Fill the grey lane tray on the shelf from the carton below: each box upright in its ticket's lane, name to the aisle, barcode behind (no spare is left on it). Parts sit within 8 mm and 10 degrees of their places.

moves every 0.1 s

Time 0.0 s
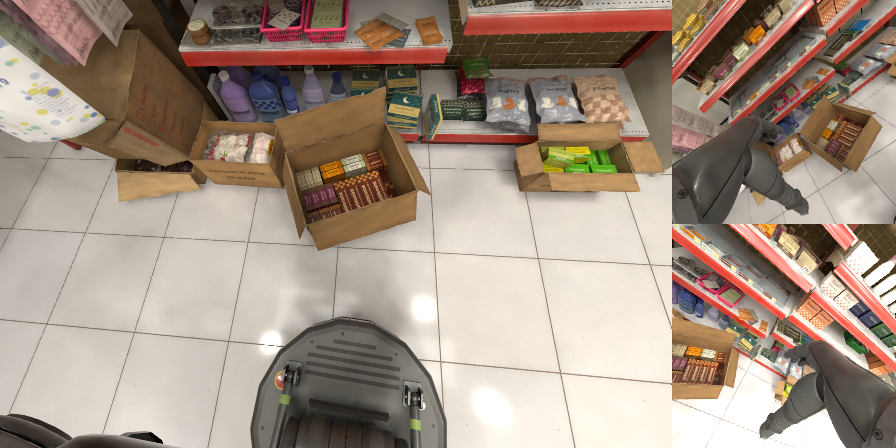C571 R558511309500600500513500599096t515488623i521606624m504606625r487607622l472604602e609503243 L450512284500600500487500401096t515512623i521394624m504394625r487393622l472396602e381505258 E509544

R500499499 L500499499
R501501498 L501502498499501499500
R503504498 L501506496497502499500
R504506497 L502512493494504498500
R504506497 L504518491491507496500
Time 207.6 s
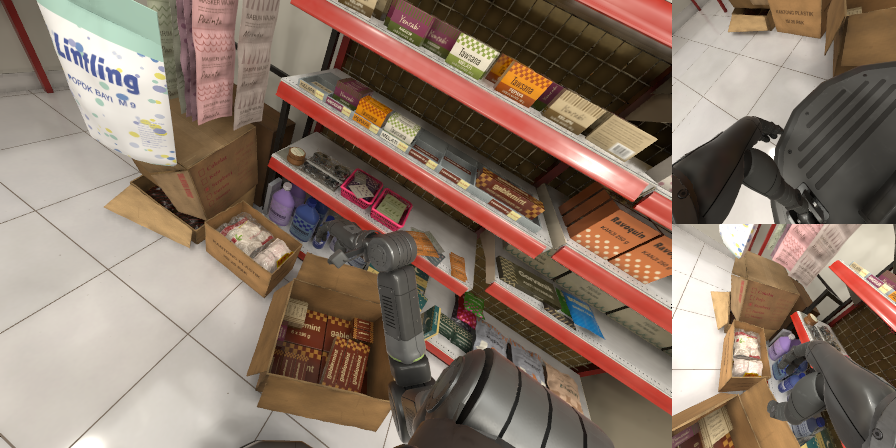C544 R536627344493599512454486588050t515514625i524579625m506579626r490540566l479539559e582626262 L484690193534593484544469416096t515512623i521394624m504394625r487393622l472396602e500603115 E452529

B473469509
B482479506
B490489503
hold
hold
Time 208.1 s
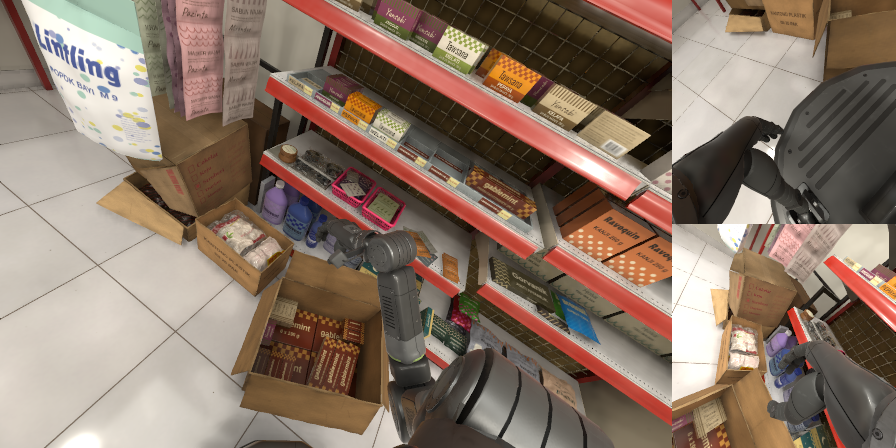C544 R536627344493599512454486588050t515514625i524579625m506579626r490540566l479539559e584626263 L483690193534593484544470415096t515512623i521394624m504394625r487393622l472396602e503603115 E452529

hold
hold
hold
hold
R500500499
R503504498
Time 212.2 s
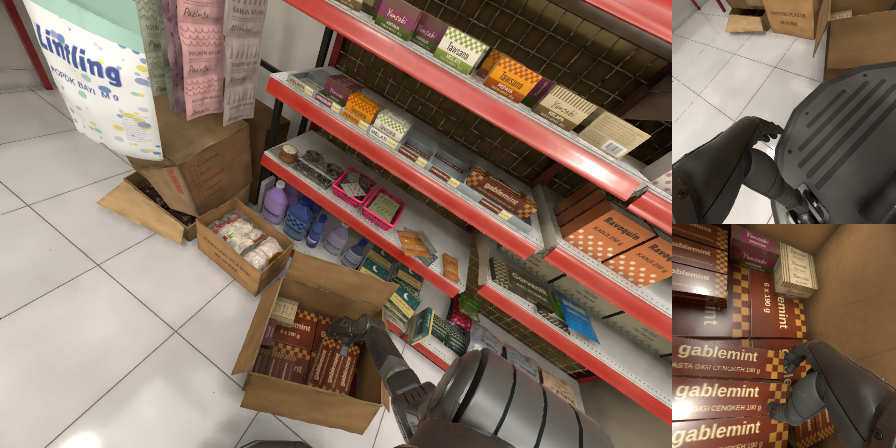C544 R583730320528593477436536568055t515513625i522584625m506581626r490540566l479539559e586626258 L484690193534593484544469416096t515512623i521394624m504394625r487393622l472396602e503603115 E452529

R484500498i502495500
R484500498i502494500
R484500497
R484500497i502493500
R485500498i502492500
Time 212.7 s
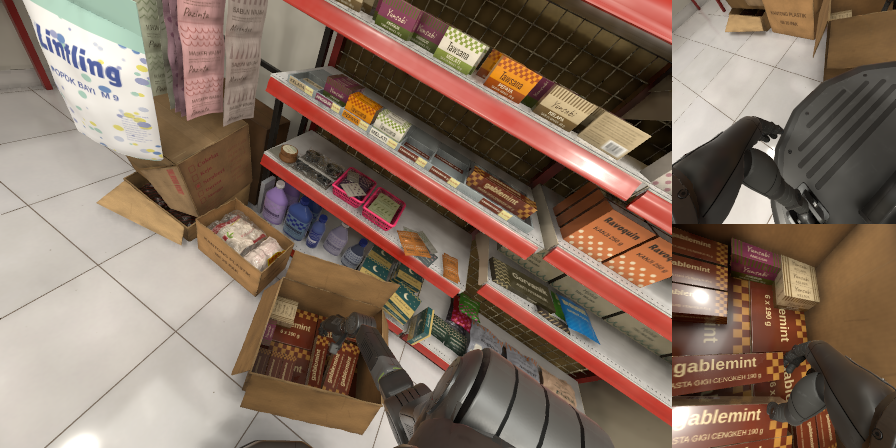C544 R575730321528593477436536568055t515512625i523584625m506581626r490540566l479539559e583627258 L484690193534593484544469416096t515512623i521394624m504394625r487393622l472396602e503603115 E452529

R485500499
R489500498i502492500
R495500497
R500500501i502491500
R501499506i502491499
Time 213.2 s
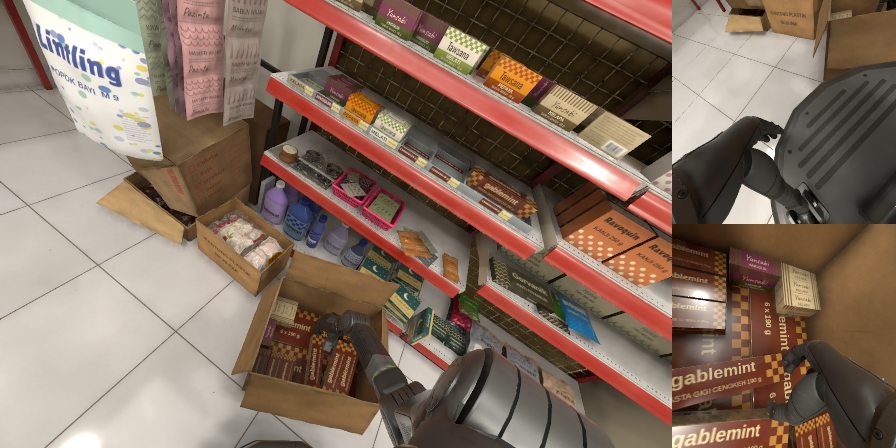C544 R571730322528593477436536568054t515512625i524581626m506581626r490540566l479539559e581628259 L484690193534593484544469416096t515512623i521394624m504394625r487393622l472396602e503603115 E452529

R501493506
R500486503
R500482500i500499500
R500482499i500501500
R499485498500496502500i499505501
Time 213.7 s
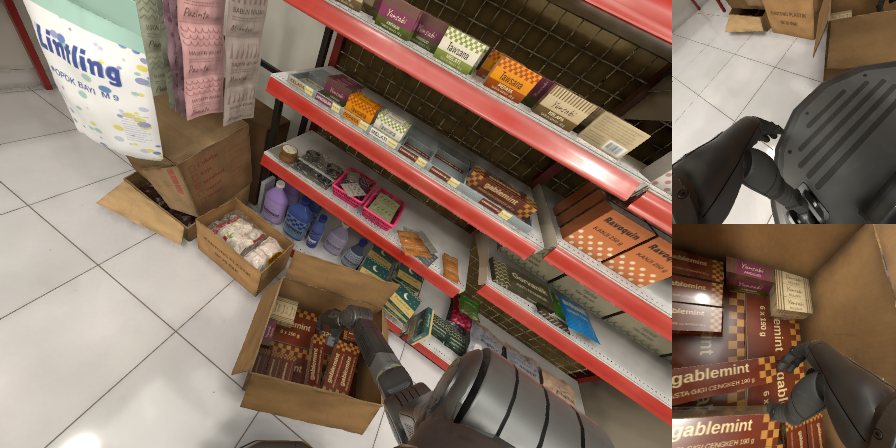C544 R571725324528593476436537567050t515512625i525575625m506581626r490540566l479539559e584627258 L484690193534593484544469416096t515512623i521394624m504394625r487393622l472396602e503603115 E452529

R498489495501492504500i499506501e508497493
R497492491502487506500e510496492
R496493487502484507500i499502500
R494493485502483508500
R493494484502483508500
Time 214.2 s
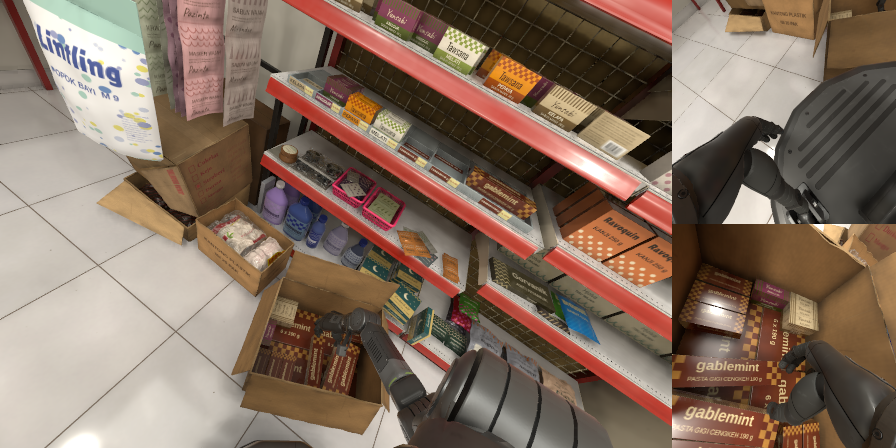C544 R569721319523596485419527551053t515513625i524581626m506581626r490540566l479539559e590625253 L484690193534593484544469416096t515512623i521394624m504394625r487393622l472396602e503604115 E452529

R493495483502483508500
R492495482502482509500
R491495480502482509500
R491495479502482509500
R492497478501483508500
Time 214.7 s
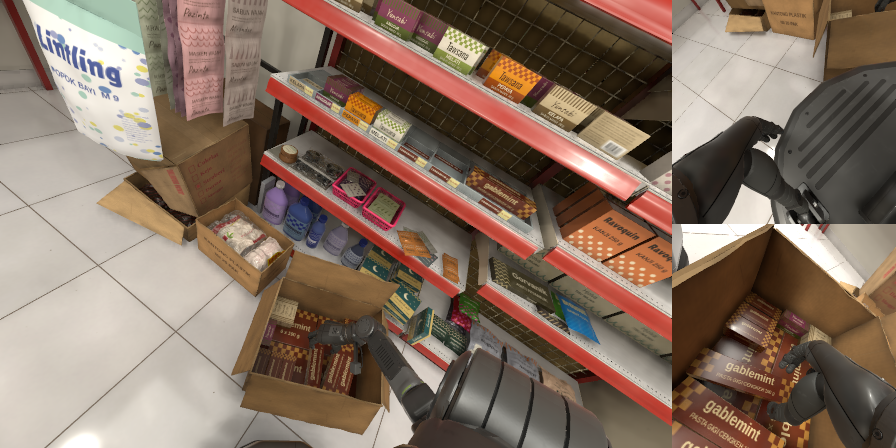C544 R564718310511599494404512523053t515513625i523581626m506581626r490540566l479539559e595622250 L484690193534593484544469416096t515512623i521394624m504394625r487393622l472396602e503604115 E452529

R493498481501485507500
R496500487501489505500
R498502493500493503500
hold
R499500500500499501500
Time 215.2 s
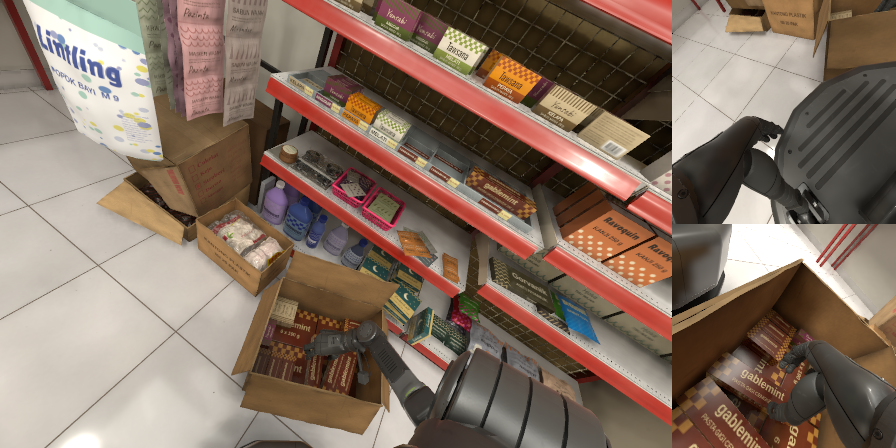C544 R562719304504600497400505506053t515513625i523581626m506581626r490540566l479539559e595622249 L484690193534593484544469416096t515512623i521394624m504394625r487393622l472396602e503604115 E452529

hold
hold
R501504498499501500500
R501510497498501499500t500499500i500502500m500501500
R502517495498502499500
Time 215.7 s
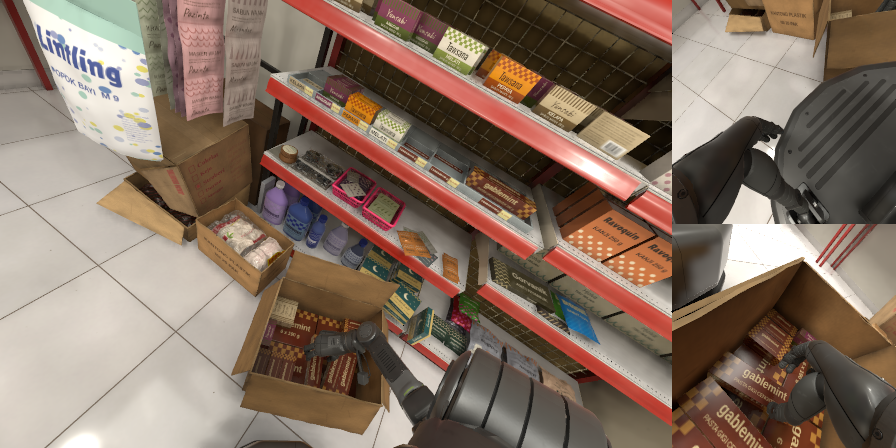C544 R562721303504600495400504507054t515512625i523581626m506581626r490540566l479539559e594622250 L484690193534593484544469416096t515512623i521394624m504394625r487393622l472396602e503604115 E452529

R502521494498502499500
R501523495498502500500
R500520499
R500514500
R500509500
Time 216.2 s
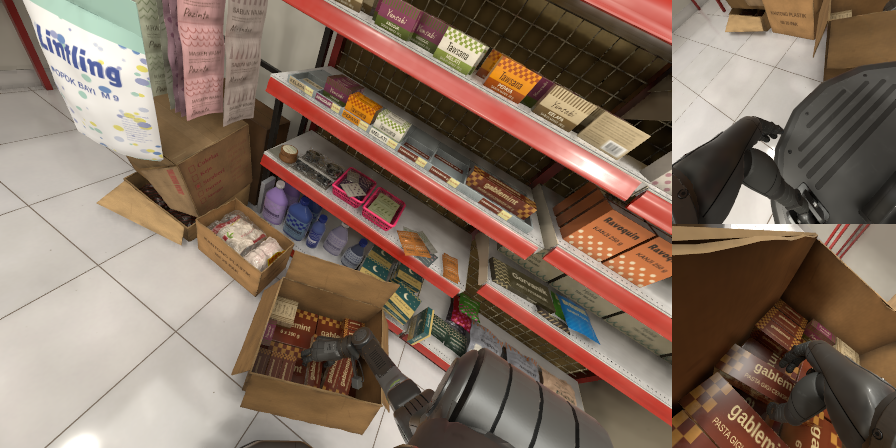C544 R563731302504600493401505509055t515512625i523582626m506582626r490540566l479539559e587626255 L484690193534593484544469416096t515512623i521394624m504394625r487393622l472396602e503603115 E452529

R500506500
R500504500
hold
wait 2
Rt500501500m500499500
Rt500508499i500497499m500496499r500500499l500500499
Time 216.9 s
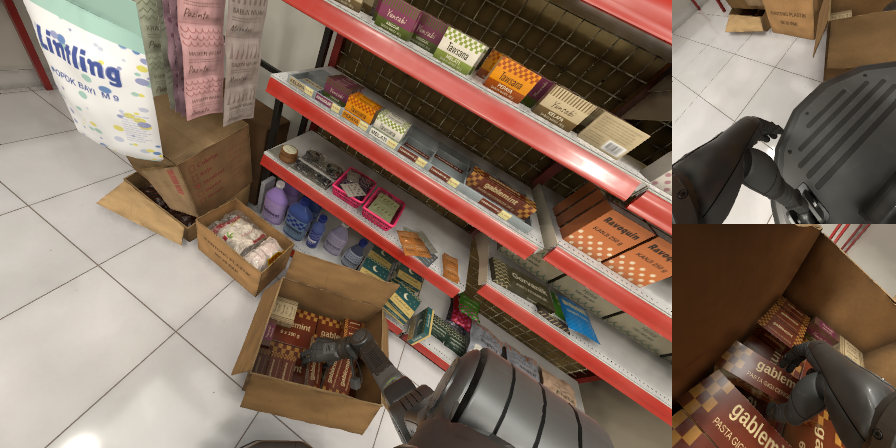C544 R563734302504600493401505509055t515512625i523582626m506582626r490540566l479539559e586626257 L484690193534593484544469416096t515512623i521394624m504394625r487393622l472396602e503604115 E452529

Rt500502500i500498500m500498500r500499500l500500501
Rt500506499i500497499m500496499r500500499l500499500
Rt501514498i500493500m500493499r500500497l500500498
Rt502526494i499487498m499487497
R500499500t502527493i499487498m499488497r500500497l501500497
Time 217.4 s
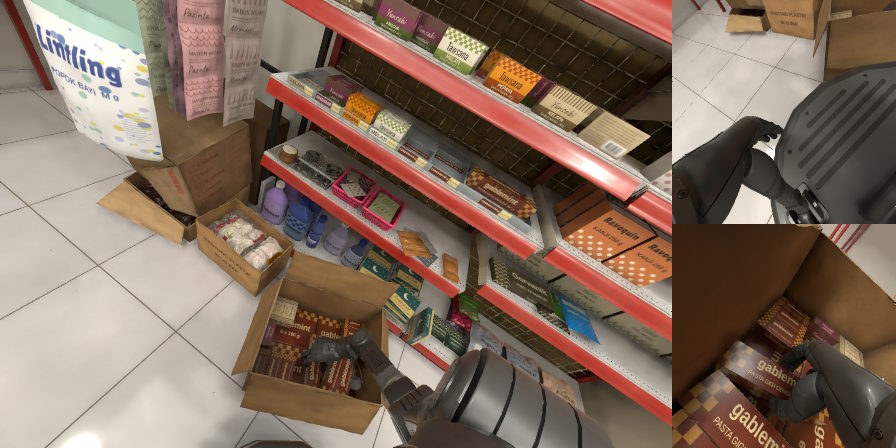C544 R563734302504600493401505509041t515521624i523576625m506576625r490540564l479539558e586626257 L484690193534593484544469416096t515512623i521394624m504394625r487393622l472396602e503604115 E452529

Rt500496501i500500501m500501501r500500502l500500502
Rt500506500i500496500m500496500r500500502l500500502
Rt501517497i500491499m500491498r500501500l500501500
R501500500t503532490i499485496m500485495r500500497l501500497
Rt504539485i498481495m500481493l501501497
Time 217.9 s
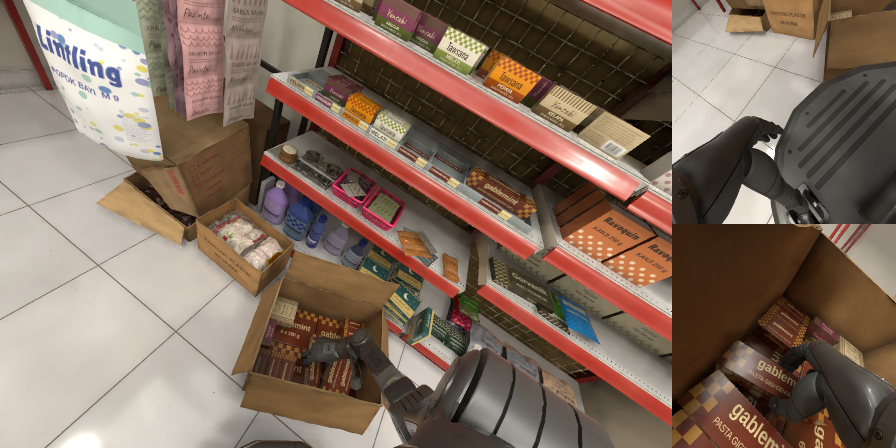C544 R563734302504600493401505509039t515521624i524575625m506575625r490541563l479540557e586626257 L484690193534593484544469416096t515512623i521394624m504394625r487393622l472396602e503604115 E452529

Rt504540484i498480495m499481493r500500497l501500498
Rt504541483i498477495m499478493r500500497l500500498
R500497501i498477494l500500498
R500494503r500500497l500500498
R500488503
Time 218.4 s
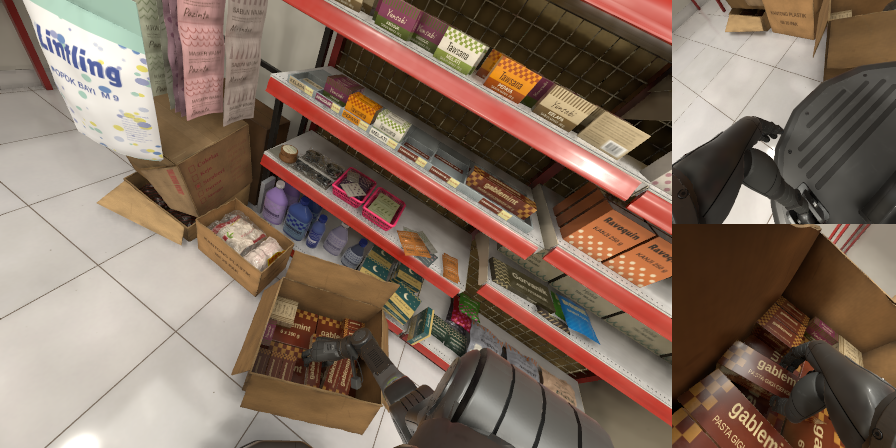C544 R563733302504600493401505509038t515522624i524575625m507575625r491540560l479540554e586626257 L484690193534593484544469416096t515512623i521394624m504394625r487393622l472396602e503604115 E452529

R500481502r500501498l500501498
R500475500t504540484i498478494m499479492
R500473500
R500477500t504538485i498479495m499479493r499501499l500501499
R500483500
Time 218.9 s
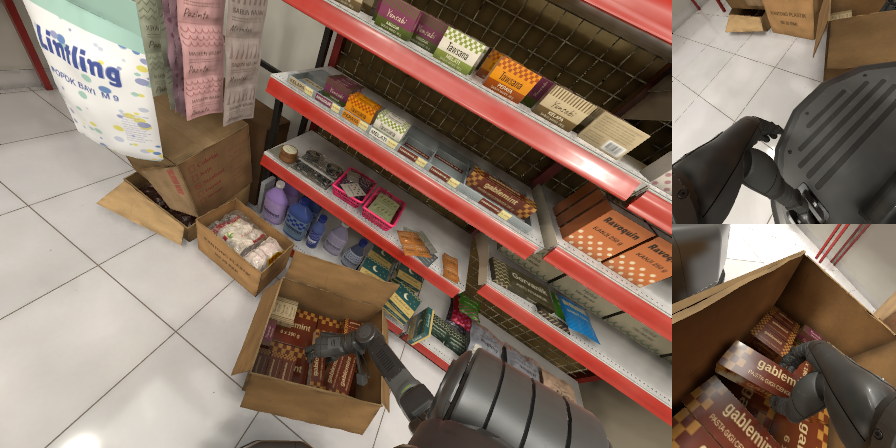C544 R563722303504600493401505509038t515522624i524575625m507575625r490541557l478541552e594622251 L484690193534593484544469416096t515512623i521394624m504394625r487393622l472396602e503604115 E452529

R500489500
R500494500t504537486m499480493r500501499
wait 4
R499499500
hold
hold
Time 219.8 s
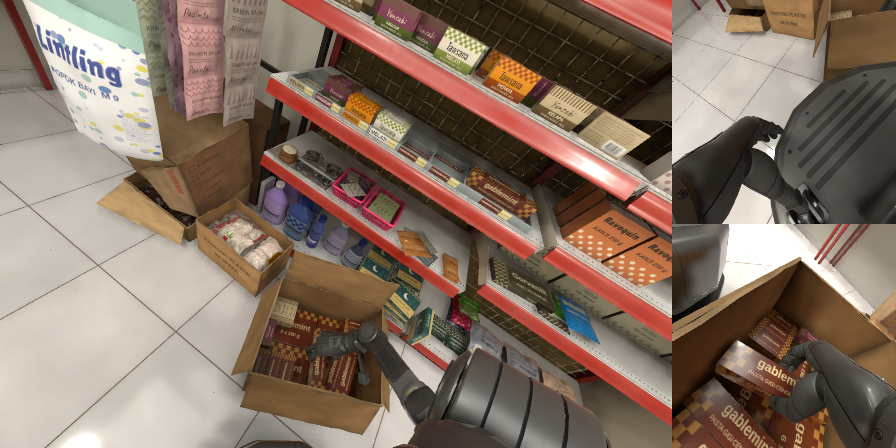C544 R563720303504600493401505509038t515522624i524575625m507575625r490542556l478542551e595622250 L484690193534593484544469416096t515512623i521394624m504394625r487393622l472396602e503604115 E452529

hold
R500492501500501500500
R501484503501503500500
R505471506502507500500
R508460510502511500500e516487480
R513447515502515500500e519484479
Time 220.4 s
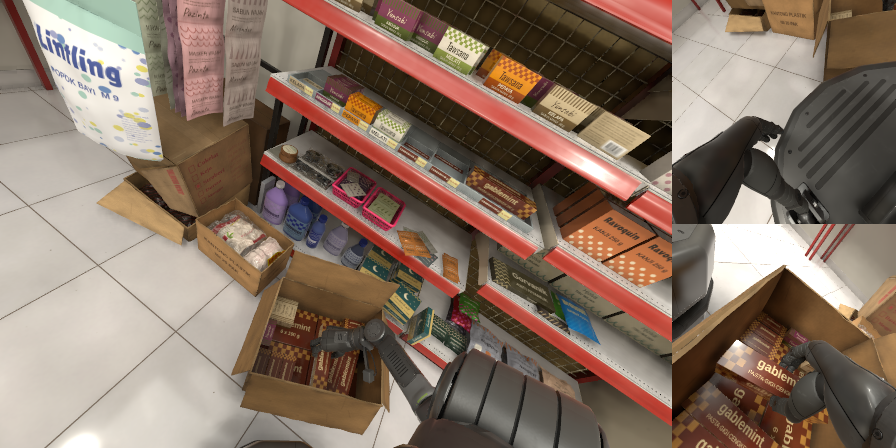C544 R565709305504600494402504518038t515522624i524575625m507575625r490542556l478542551e600618244 L484690193534593484544469416096t515512623i521394624m504394625r487393622l472396602e503604115 E452529

R516440519502518499500
R520437520503520499500
R523437521504521500500
R526437519504523501500
R527437518504524502500e508485479
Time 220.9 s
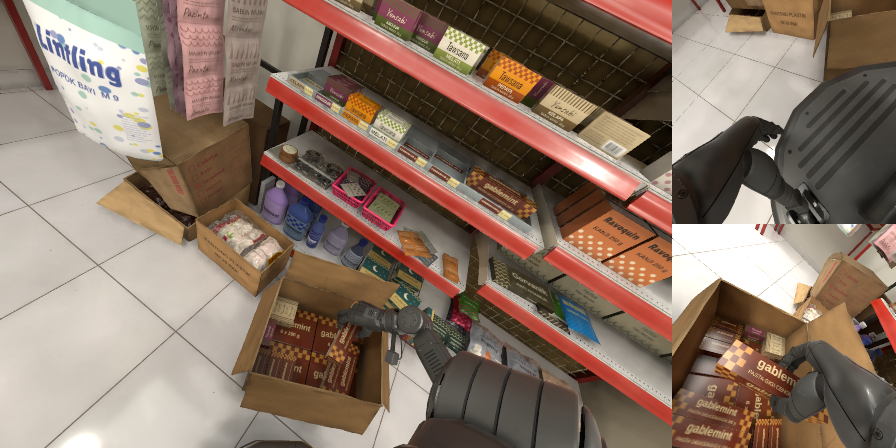C544 R576678316502600499415503552038t515522624i524575625m507575625r490542556l478542551e610607234 L484690193534593484544469416096t515512623i521394624m504394625r487393622l472396602e503603115 E452529

R527439516505524502500t505536486i497480495m499481493r500501500e504488479
R529438515506525502500e502489480
R530438513506525502500e502490482
R530438512507525503500
R530438511508526504500t504538485m499481493
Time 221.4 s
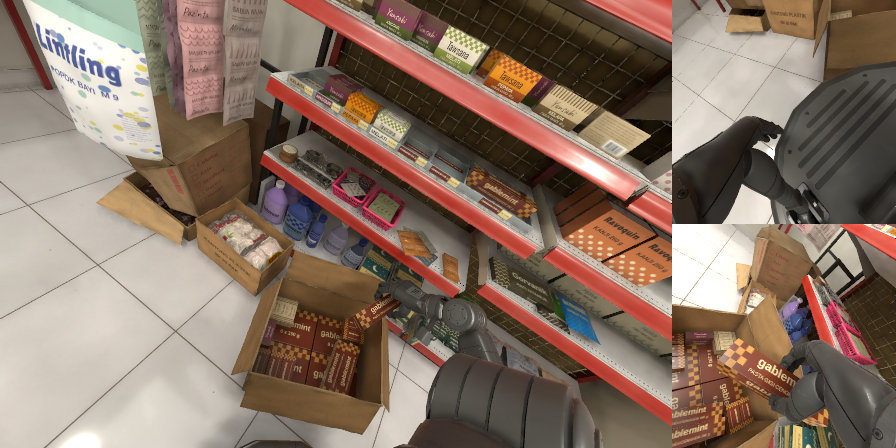C544 R589649323500600508441494581038t517522624i523575625m506575625r490543556l478542551e611602224 L484690193534593484544469415096t515512623i521394624m504394625r487393622l472396602e503603115 E452529

R531437510509526504500
R529438508509525504500
R528437508509524504500e500499498
R527437508510523504500t503539484i499478494m500480493
R526437509510523504500
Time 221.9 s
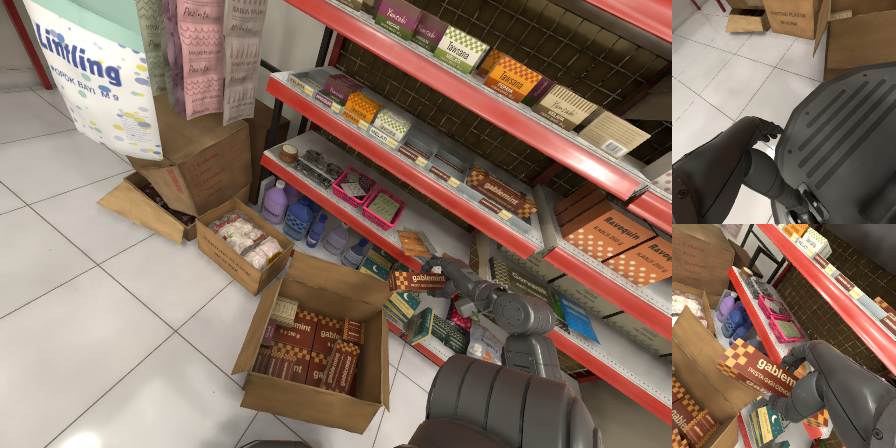C544 R606614329499597525487475596038t517522624i523575625m506575625r490543556l478542551e612600221 L484690193534593484544469415096t515512623i521394624m504394625r487393622l472396602e503603115 E452529

R524435510510522503500
R522434512510520503500
R520435514511519503500t502538485i497479495m499481494e517490528
R518435516511518503500e518488535
R516436519510517502500
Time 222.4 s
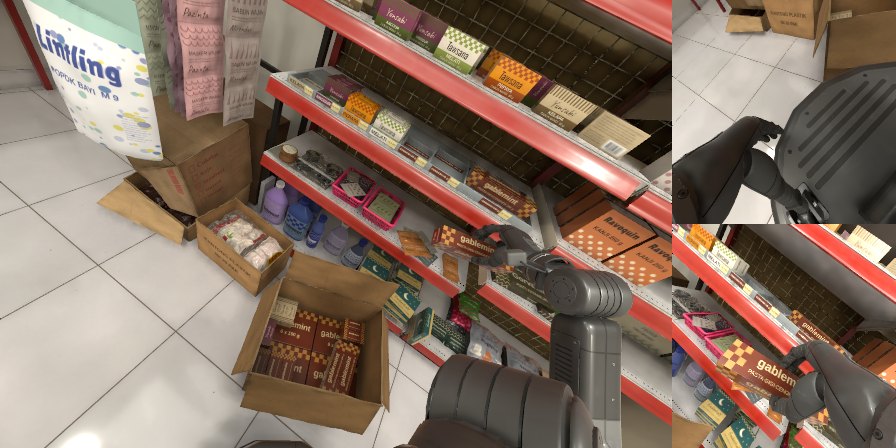C544 R618581336505591542523458588038t516522624i524575625m507575625r490543556l478542551e619595233 L484690193534593484544469416096t515512623i521394624m504394625r487393622l472396602e503604115 E452529

R515438522509516502500
R513448525508514502500
R512459525506512501500
R509473520504510501500t504537486i498480495
R506484513503507500500
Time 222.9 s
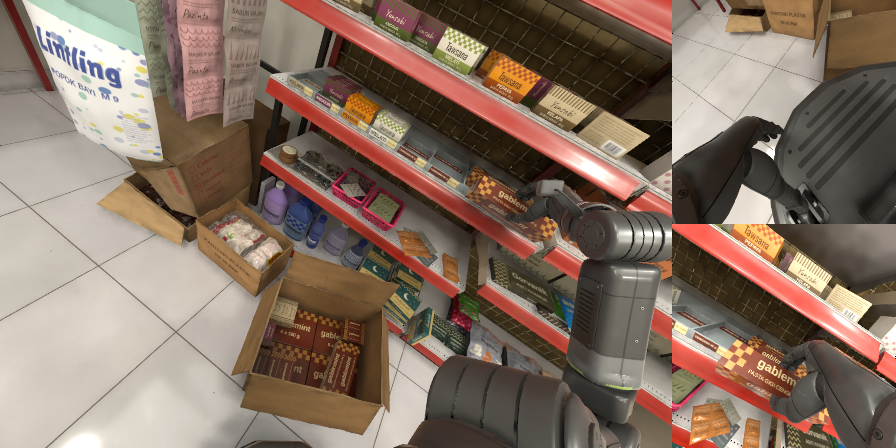C544 R625558348513585551544449574038t515522624i523575625m507575625r490543556l478542551e627584253 L484690193534593484544469416096t515512623i521394624m504394625r487393622l472396602e503604115 E452529

R503493506
hold
hold
hold
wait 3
R498498499
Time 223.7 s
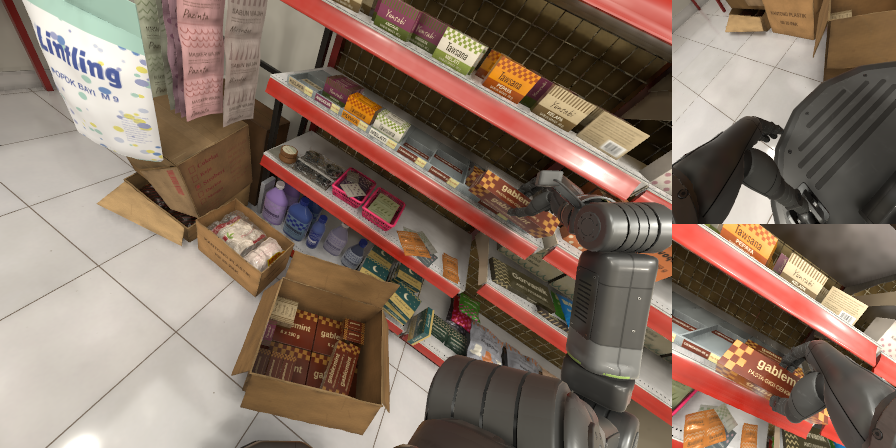C544 R626556350515585551546448572038t515522624i523575625m507575625r490543556l478542551e627583255 L483690193534593484544469416096t515512623i521394624m504394625r487393622l472396602e503604115 E452529

hold
hold
hold
R504499508
R509499517499500500500
R511499522
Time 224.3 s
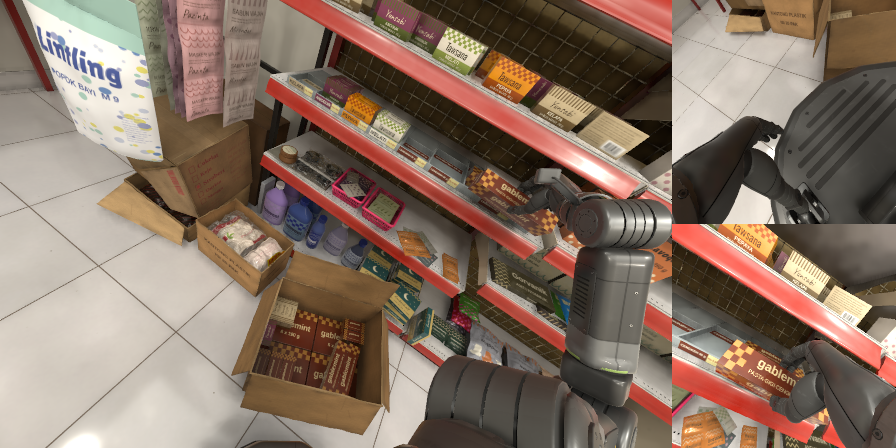C544 R628556353514585551546449573038t515522624i523575625m507575625r490543556l478542551e628582257 L484690193534593484544469416096t515512623i521394624m504394625r487393622l472396602e503604115 E452529

R511499522
R512499522
R511500521
R510500518
R508500515
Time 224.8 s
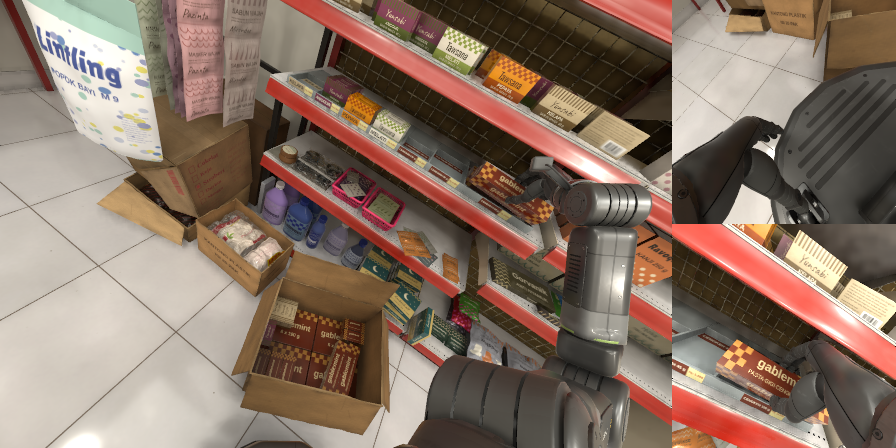C544 R634557364514585550546449573038t515522624i523575625m507575625r490543556l478542551e628580263 L483690193534593484544469416096t515512623i521394624m504394625r487393622l472396602e503604115 E452529

R506502509497500502500
R503505505493499504500
R503504501494499503500
R504502498
R503503498499500499500
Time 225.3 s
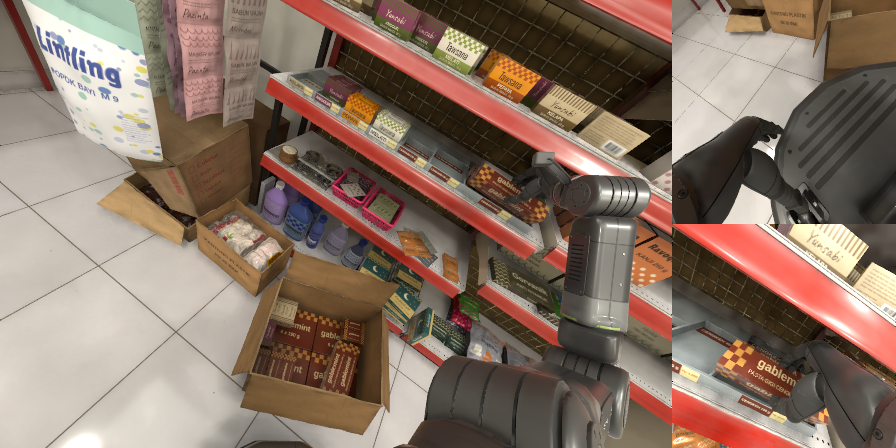C544 R636560367510589544547457577038t515522624i523575625m507575625r490543556l478542551e628577266 L483690193534593484544469416096t515512623i521394624m504394625r487393622l472396602e503604115 E452529

R501505501499500498500
R500505506497500498500
R501503508495501500500
R502501510495500501500e502486510
R503500511496500501500e501489510
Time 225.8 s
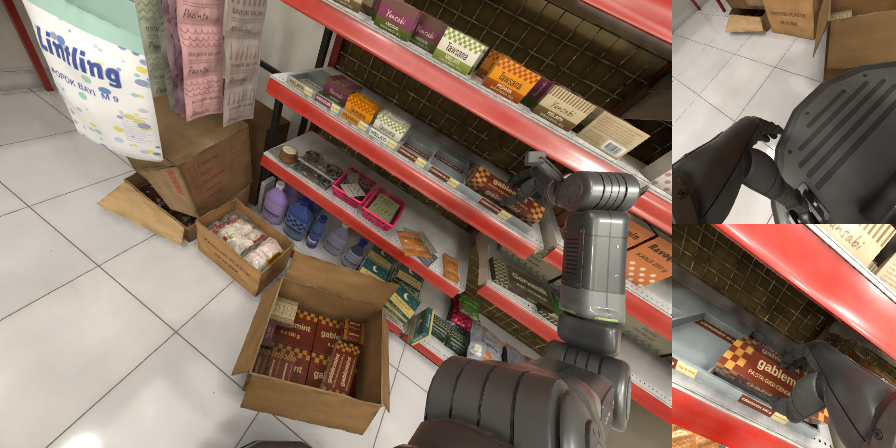C544 R638563370511592538547461579038t515522624i523575625m507575625r490543556l478542551e628575268 L483690193534593484544469416096t515512623i521394624m504394625r487393622l472396602e503604115 E452529

R505500513500500499500
R506500514504500497500
R507499513506500496500
R506499510505500497500
R504499508504500498500
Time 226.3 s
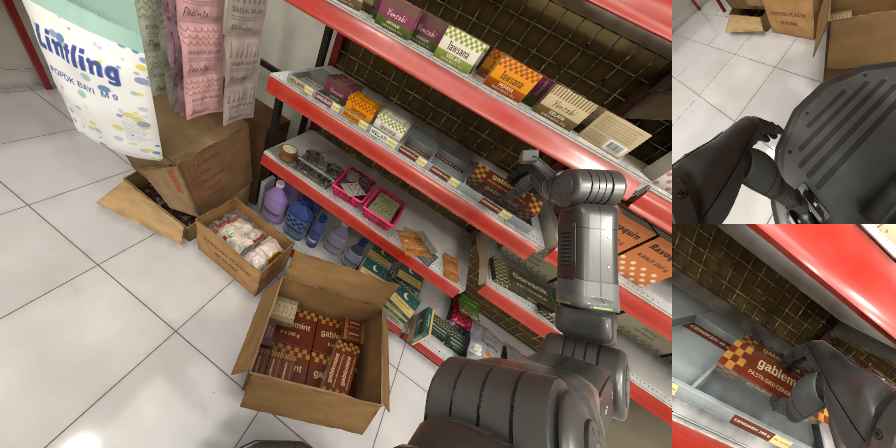C544 R641563375514590542545457578038t515522624i523575625m507575625r490543556l478542551e628574271 L484690193534593484544469415096t515512623i521394624m504394625r487393622l472396602e503603115 E452529

R503498506502500499500
R501498503
hold
hold
R498499497499500500500
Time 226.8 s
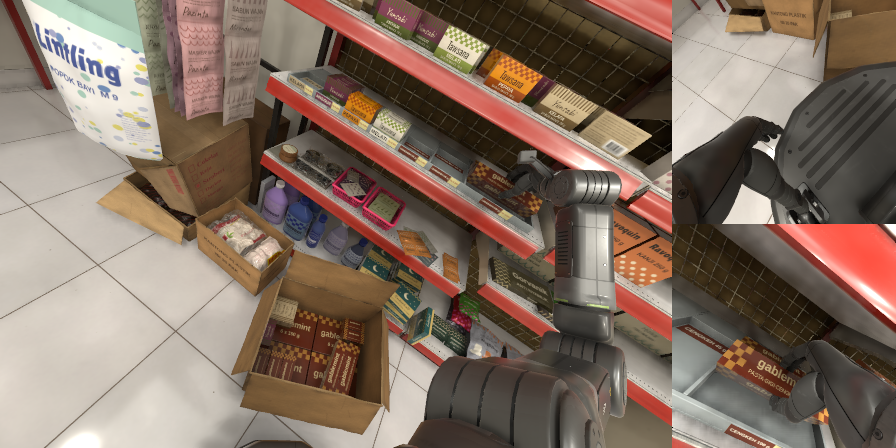C544 R642563378515589544545455577038t515522624i523575625m507575625r490543556l478542551e628574271 L484690193534593484544469415096t515512623i521394624m504394625r487393622l472396602e503603115 E452529

R497500495498500501500t503528491i499485497m499485496
R497500496t501510498i500495499m500495499
Rt500499500i500501500m500501500
Rt500499500
Rt500499500i499502500m500502500
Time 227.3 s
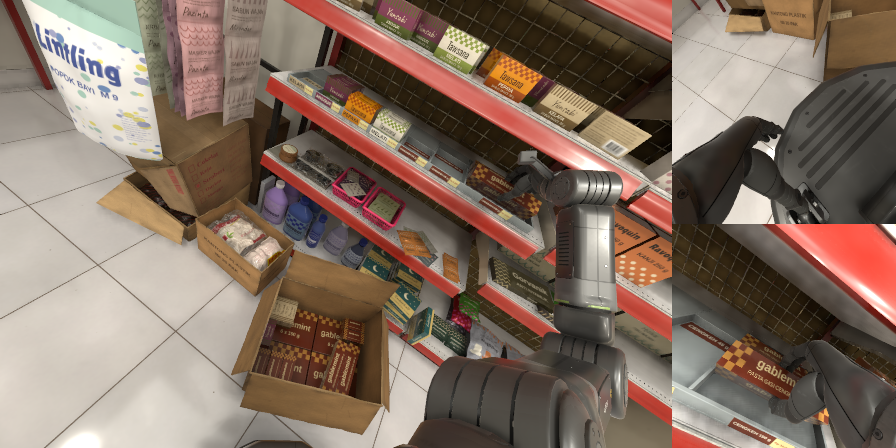C544 R642564376514590542545456578043t515519624i524577625m507577626r490543556l478542551e628574271 L484690193534593484544469415096t515512623i521394624m504394625r487393622l472396602e503603115 E452529

Rt500499500i500502500m500502500
Rt500497500i500504500m500504500
R500500500502500499500i500504500
R500500500503500498500t500495500i500504500m500503500r500499502l500499501
R499497500504500498500i500502500r500497503
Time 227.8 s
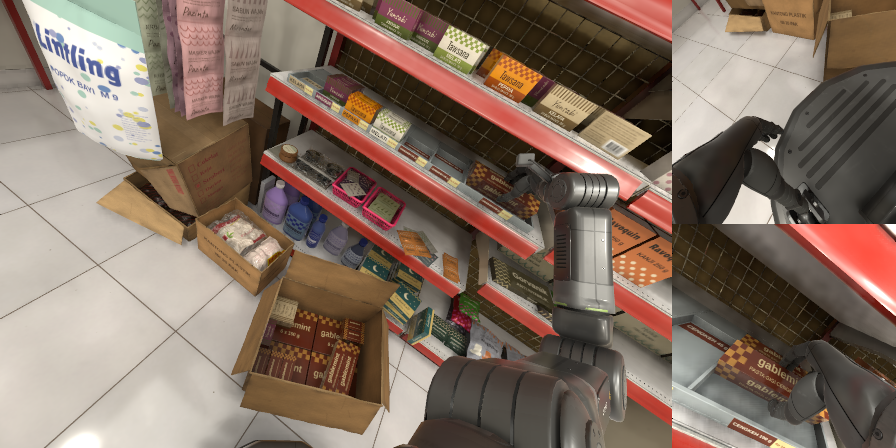C544 R642564377516588544545453576052t515515624i523582626m507582626r490542557l478541552e628575270 L484690193534593484544469415096t515512623i521394624m504394625r487393622l472396602e503603115 E452529

R499492499505500497500t500496500i500502500m499503500r500497504l501498505
R499490499505500497500t500498500r500499506l501499504
R499491498504500498500i500499500m499501500r500500505
R499494499i500498500m500498500r500499503l500500502
R499497498i500497500m500496500r500500502
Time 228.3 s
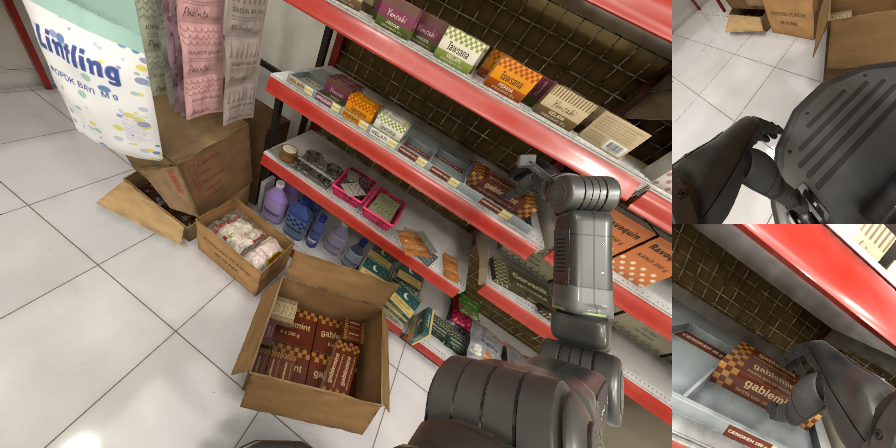C544 R642561377518585550543447573056t515512624i524582626m506584626r490540564l479540556e628576269 L484690193534593484544469415096t515512623i521394624m504394625r487393622l472396602e503603115 E452529

R495496492t500501500r500500502l500500502
R490495484
R485495474l500500502e502505482
R482497469r500500501e502506478
R484499473
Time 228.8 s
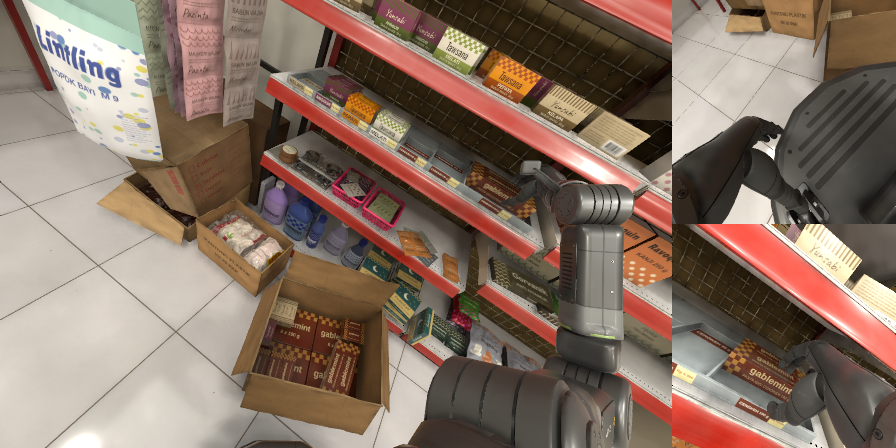C544 R636559366519584550543447573052t515513624i523581626m506580626r490540566l478539559e628579263 L484690193534593484544469416096t515512623i521394624m504394625r487393622l472396602e503604115 E452529

R488499482
R494499491500500500500
hold
hold
hold
R495499494499498500500
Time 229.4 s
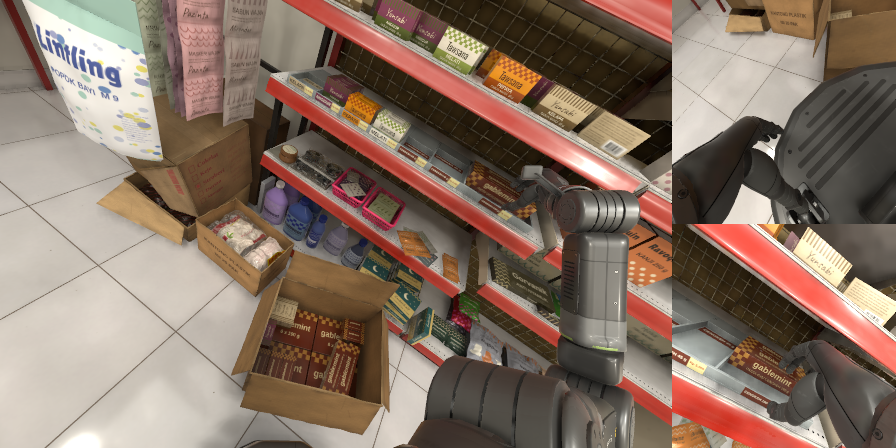C544 R634560363519584550543447573052t515513624i523581626m506580626r490540566l478539559e628580260 L484690193534593484544469415096t515512623i521394624m504394625r487393622l472396602e503604115 E452529

R491501487498496500500
R483508477496493501500
R477517469495490503500
R471530465494487505500
R467542465493484506500
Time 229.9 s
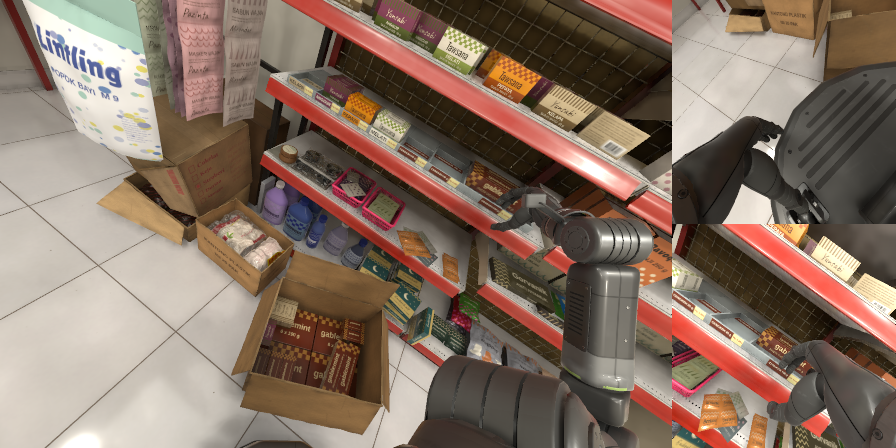C544 R623569349507589546532455583052t515513624i524581626m506580626r490540566l478539559e626586249 L484690193534593484544469415096t515512623i521394624m504394625r487393622l472396602e503604115 E452529

R466551468492483507500
R467555472492483507500
R468558476493484507500
R468560478493484507500
R469561480493485506500
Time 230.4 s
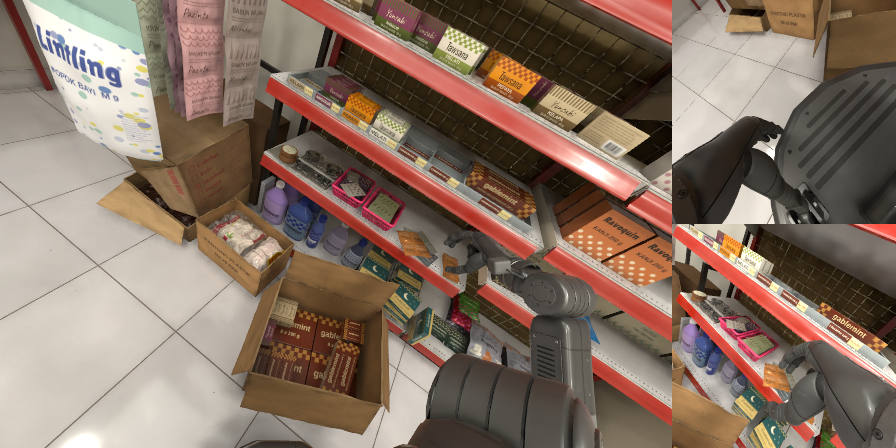C544 R606599335485593532510469594052t515513624i524581626m506580626r490540566l478539559e616599230 L484690193534593484544469415096t515512623i521394624m504394625r487393622l472396602e503604115 E452529

R470561481492485505500
R471561483492485504500
R471560483493485503500
R470561483493485502500
R469561483493486501500
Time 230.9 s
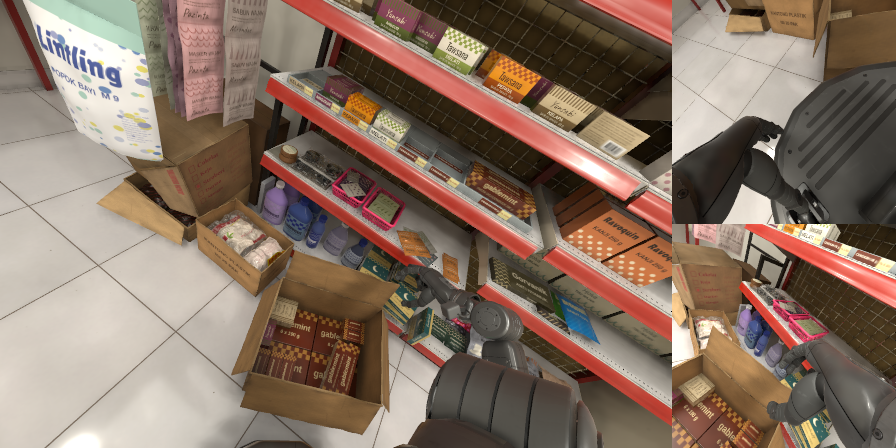C544 R590631325473595515486481597052t515513624i524581626m506580626r490540566l478539559e606605220 L484690193534593484544470416096t515512623i521394624m504394625r487393622l472396602e503604115 E452529

R469560484493486500500e486512497
R467561484492485499500e490510501
R467560485493485498500e507496505
R466560485493485497500e524483513
R468560483493485496500e521489518
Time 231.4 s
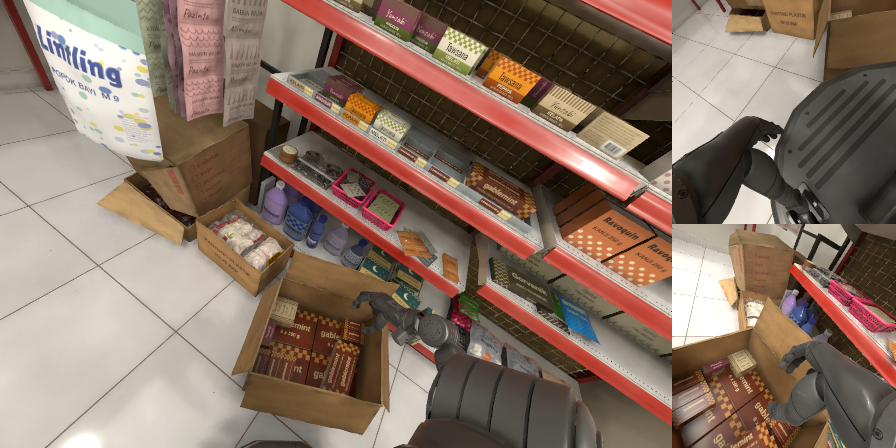C544 R573664316475597495460495592052t515513624i524581626m506580626r490540566l478539559e607606221 L484690193534593484544469416096t515512623i521394624m504394625r487393622l472396602e503604115 E452529

R467560483493485496500e506505522
R467561484494485497500e493517522
R467561485494485497500e487522524
R469562486494485497500e483524526
R472561488494486497500e480524527
